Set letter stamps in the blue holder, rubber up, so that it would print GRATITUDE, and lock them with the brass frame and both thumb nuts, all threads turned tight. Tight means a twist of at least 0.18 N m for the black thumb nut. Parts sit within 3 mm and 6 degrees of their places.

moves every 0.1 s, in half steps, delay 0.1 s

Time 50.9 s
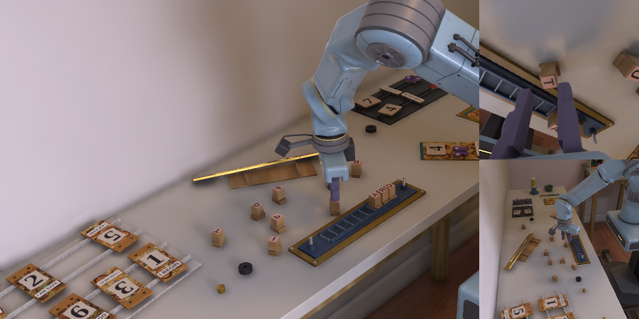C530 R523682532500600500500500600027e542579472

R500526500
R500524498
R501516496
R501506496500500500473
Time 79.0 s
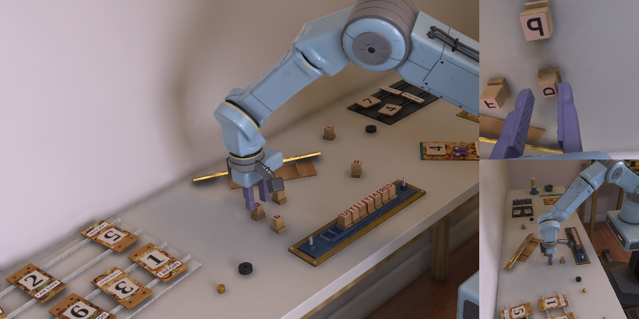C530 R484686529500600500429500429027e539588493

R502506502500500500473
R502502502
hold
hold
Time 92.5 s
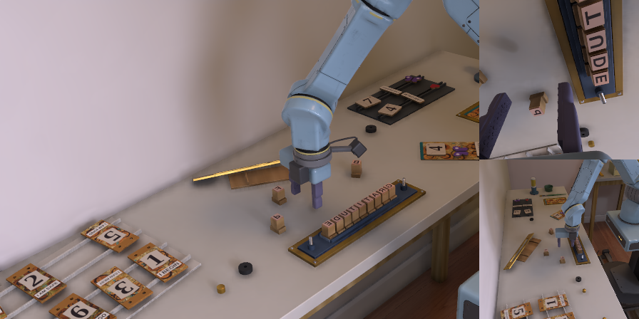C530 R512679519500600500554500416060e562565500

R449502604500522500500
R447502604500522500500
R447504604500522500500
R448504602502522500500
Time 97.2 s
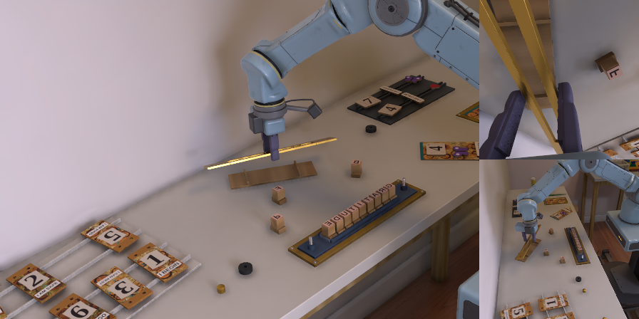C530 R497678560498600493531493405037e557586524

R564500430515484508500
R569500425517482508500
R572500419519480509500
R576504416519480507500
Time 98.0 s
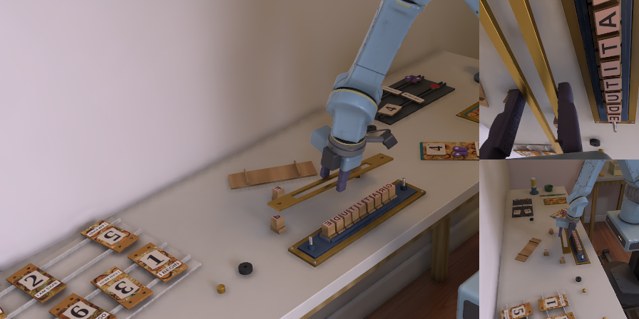C530 R528679527484597517555523419037e570558497

R536502461512490504500
R519504478506494501500
R507510493
R502516498
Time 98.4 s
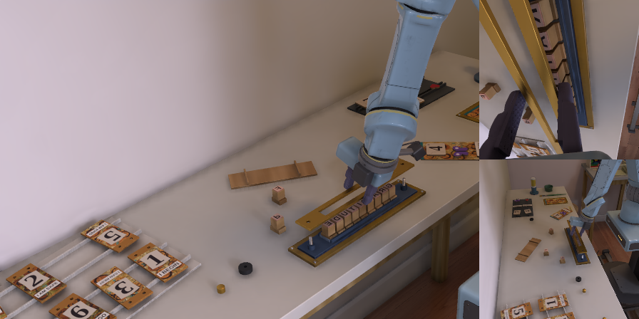C530 R536680517480595523560531426037e569556483

R500514500
R500508500
R500502500502500500500
hold
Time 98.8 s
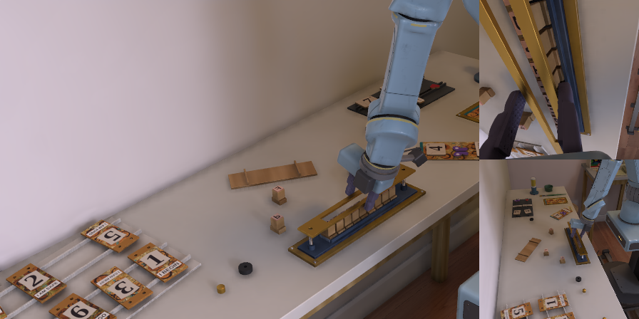C530 R537683517481595523561530426037e566558483

hold
hold
R500508500500502500500
R502516500
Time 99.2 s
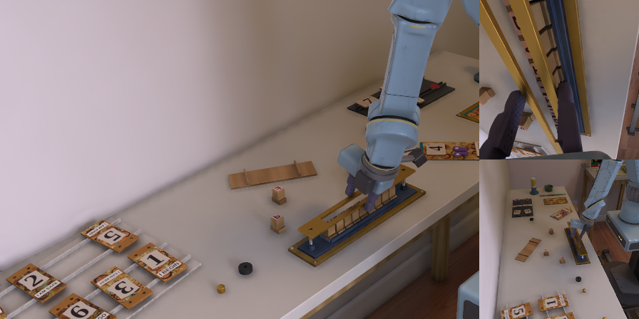C530 R537683517481595524561531427037e565558482

R502516500498502500500
R502510500
R500508502
R498508500
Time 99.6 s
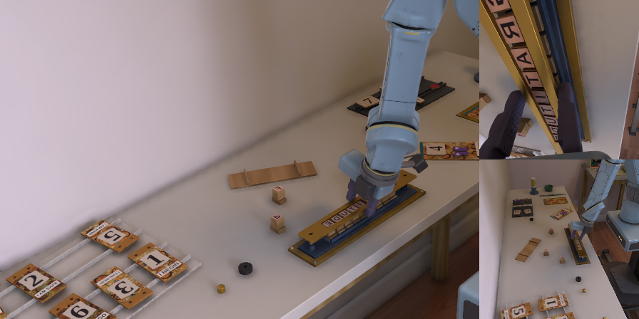C530 R537686517481595523559530425037e562560484

R500506500
hold
hold
hold
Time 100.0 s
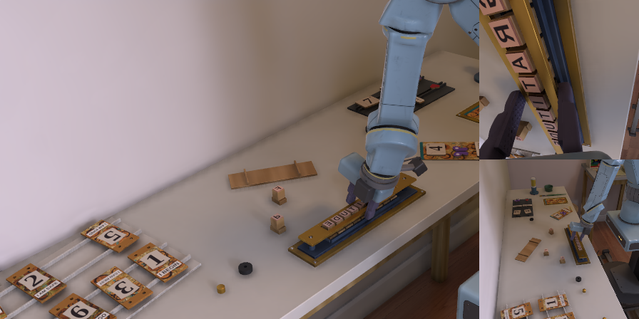C530 R537688517481595523560530425037e561561484

R500504498
R500506498
R500504500
hold
hold
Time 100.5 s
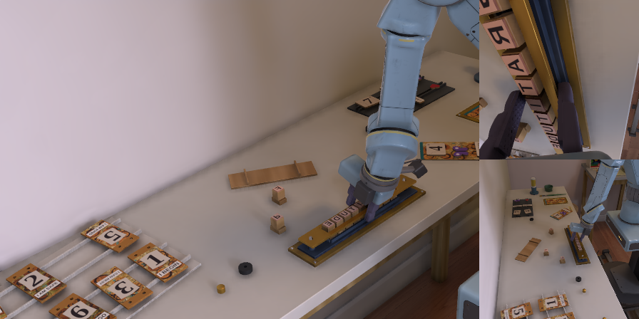C530 R537689517481595523560530425037e560562484

hold
R500500500500500500512
hold
hold
hold
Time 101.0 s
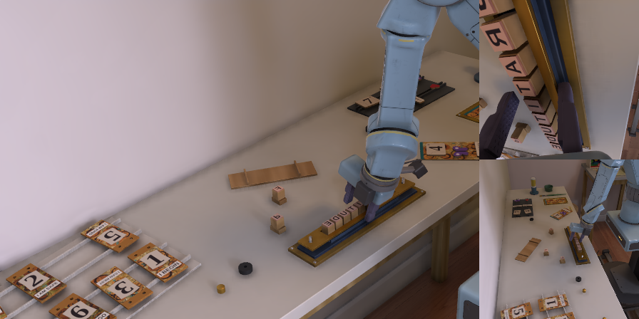C530 R537689517481595523560530425049e560562484

R500500500
R500500498
R503500496
R505500495
R505488497
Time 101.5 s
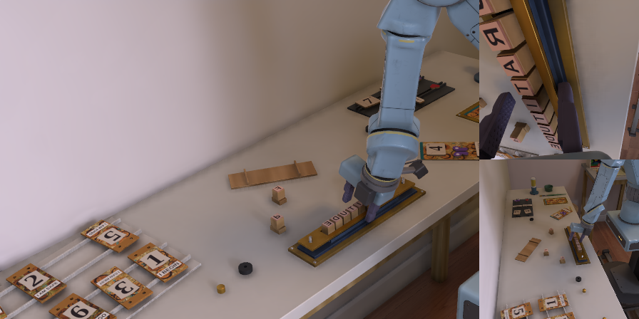C530 R537689516481595523560530425049e560562484

R502466498
R498454498500498500487
R495458495500496500500
R475476489501488494500
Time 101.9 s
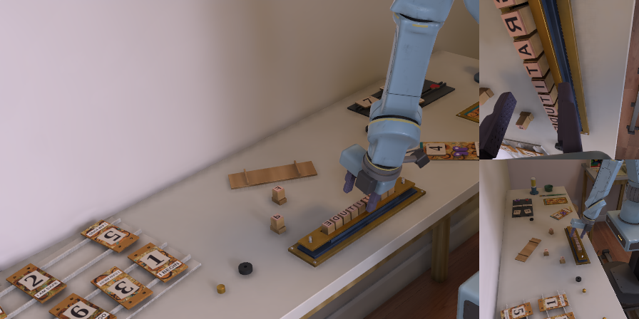C530 R537681516481595523560530426043e566557482

R449492475500472488500
R422502463496458483500
R413504460495452481500
R405504457495448481500e468528524
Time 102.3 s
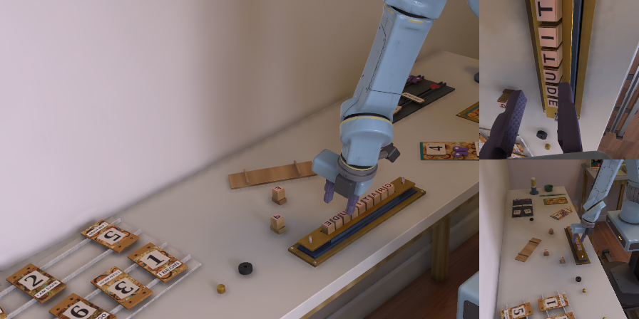C530 R525680509485597518579522442036e567557483

R401504454494446483500e462534523
R400504452492446485500
R399504456492446485500
R401504458492446487500
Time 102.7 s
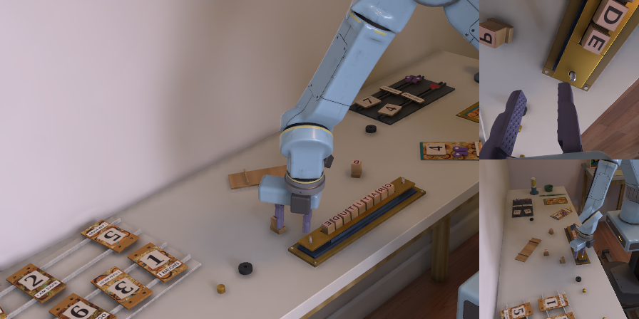C530 R503680499493599508597509478036e559564489

R407504459489448488500
R424504467491458491500
R452504479495474495500
R475500489496486499500
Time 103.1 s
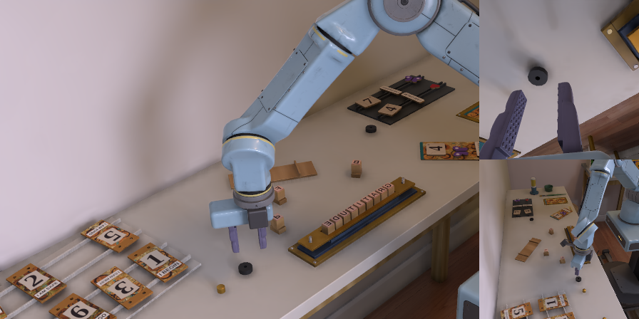C530 R485681491500600501599500512036e548577494

hold
hold
hold
hold
R498506498500512500500
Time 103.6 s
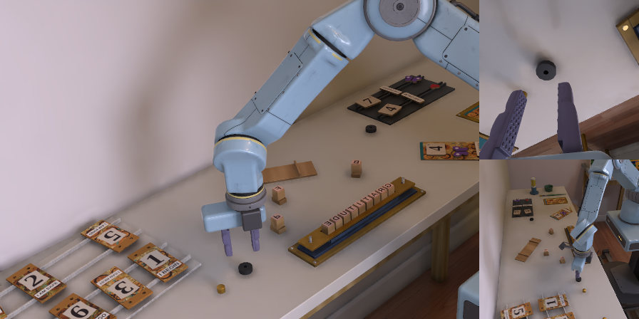C530 R483681490500600500599500516036e547579495

R499512496500524500500
R499526496500528500500
R498536498500528500500
R498538498500518500500
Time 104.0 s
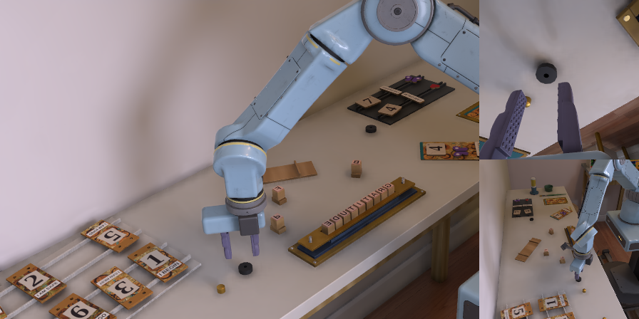C530 R483684490500600500600500502036e545580493

R498534500
R498524500
R496510501500500500464
hold
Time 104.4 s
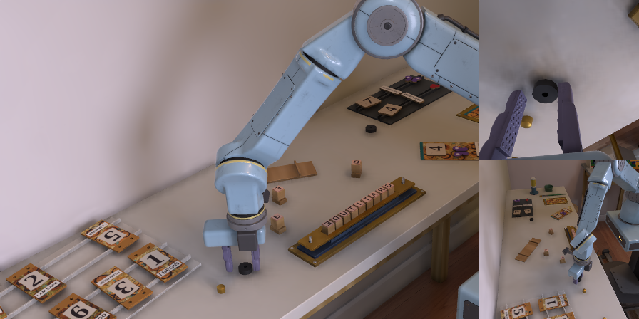C530 R482691490500600500600500494036e542584493

hold
R500500500
hold
hold
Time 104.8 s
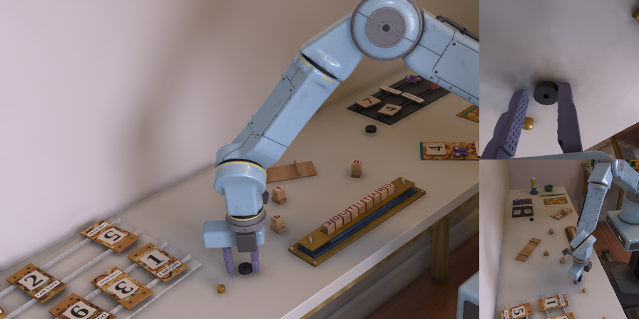C530 R482692490500600500600500494028e542585493

hold
hold
hold
R500492500
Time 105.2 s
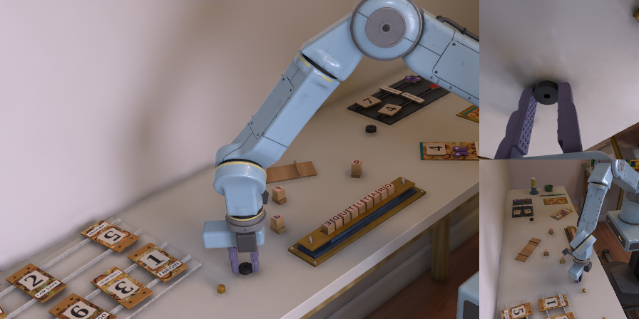C530 R482692490500600500600500494023e542585493

R500478500
R500454500
R502438500500498500500
R510440503500488500500
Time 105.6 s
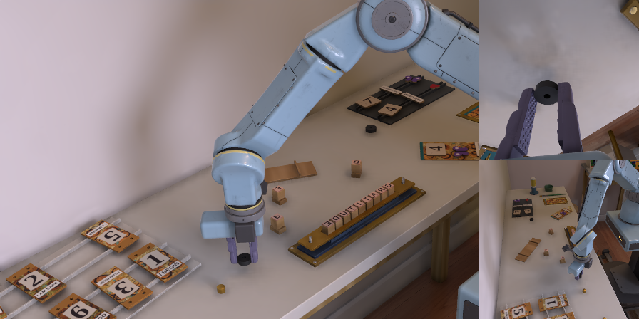C530 R482685490500600500600500494023e544582493

R523458509500474500500
R546480520500448498500
R569492530500422500500
R580498535500408500500
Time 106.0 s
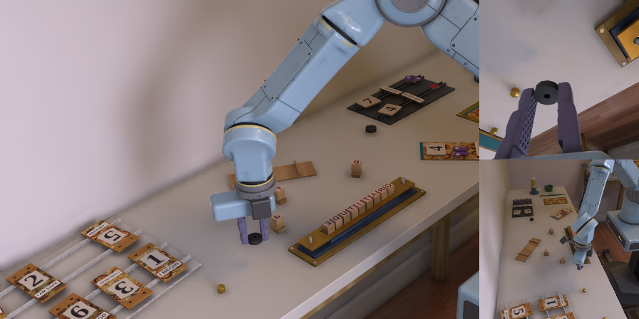C530 R489677493500600500597500524023e551574496

R584500536500404500500
R575502530500410498500e549476541
R561502527500424498500e540482532
R540504516500450500500
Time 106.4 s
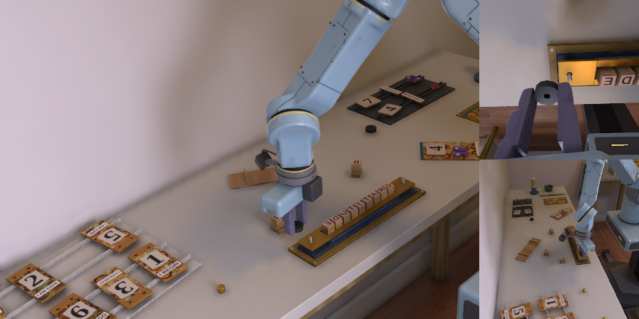C530 R507677500500600500559500581023e562568506

R519506509500478500500
R506506503500492498500
hold
hold
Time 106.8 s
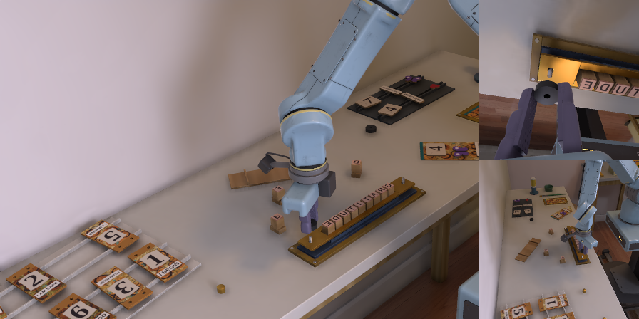C530 R510678502500600500544500590023e566567509

hold
R498510500
R498518502
R500520502
R500516500
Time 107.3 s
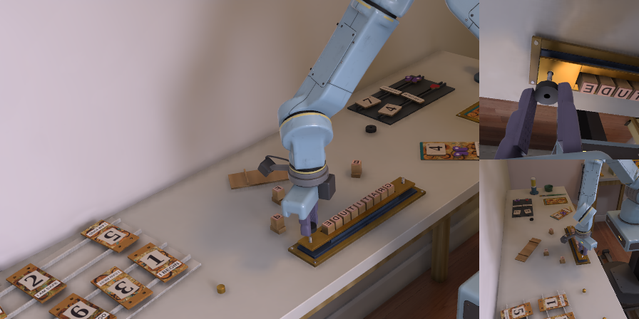C530 R510680502500600500545499589023e564568510

R500516500
R500514500
R500512500
R500510500
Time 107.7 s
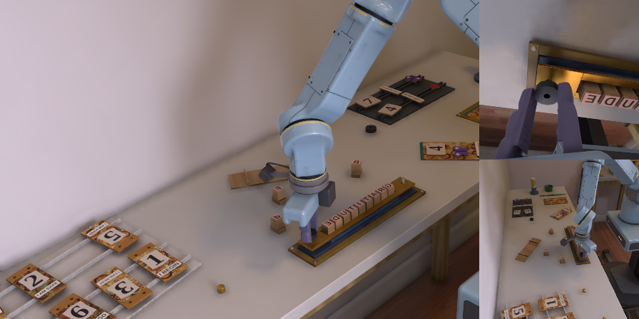C530 R510684502500600500545500590023e562570510

R500508500
R500504500
hold
hold
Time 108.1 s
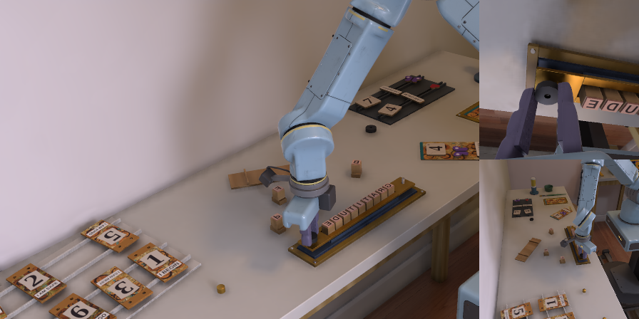C530 R510685502500600500545500590023e561571511

R502502500500518500500
R504502499500542500500
R505502495500574500500
R507502493500598500500
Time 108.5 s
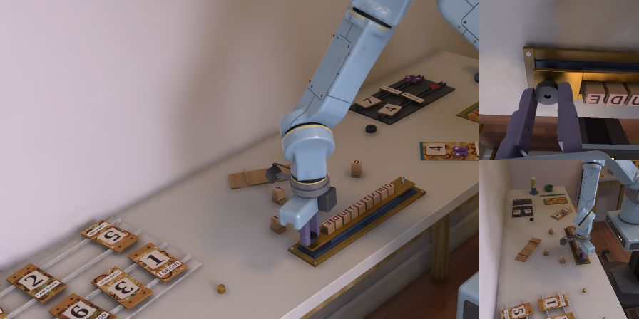C530 R511685502500600500563500577023e561570509

R505502491500612500500
R504502488500614500500
R500502488500616500500e483490445
R498502488500616500500
